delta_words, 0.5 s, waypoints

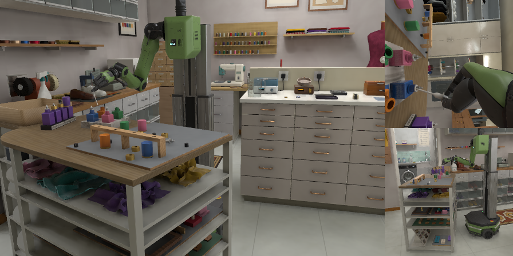R -510 195 1678, -73 56 -39, 25 -30 -92, 1, tips 15 34 124, 16 55 126, 7 43 65, -10 38 62. Base. Camera 1260, 0 24 97, 100 2 0

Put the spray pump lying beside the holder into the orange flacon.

R right 25 down 3 away 34 tipaway 5 ccw 9 tipleft 15 close 1t501511497i502489496m500500500r500500500 B500500500
